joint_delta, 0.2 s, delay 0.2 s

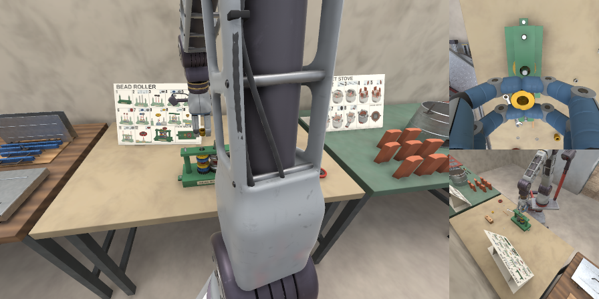R joints 38 8 117 0 55 9, 639 -267 206, 0 0 -100, 68 -74 0, 0, tips 19 -8 130, 18 4 130, -18 6 130, -18 -6 131. Torso joints 344. Head -56 37. Camera 283 118 530, 45 -66 -60, -82 -57 0

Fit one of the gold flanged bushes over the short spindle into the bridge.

R491538526500435504500t500504497i500493495m500491495r500508495 E501500
